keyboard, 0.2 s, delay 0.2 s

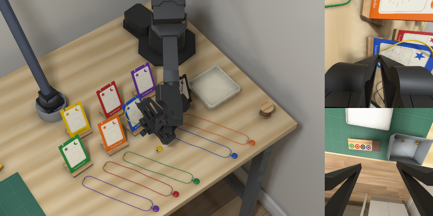R -441 1254 422, -3 100 0, 67 2 75, 66. L -82 1401 946, -45 75 48, -53 -66 53, 3. Camera 1454, -1 81 58, 100 2 0

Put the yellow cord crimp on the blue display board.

L> a2 f4 w3 e1 x3
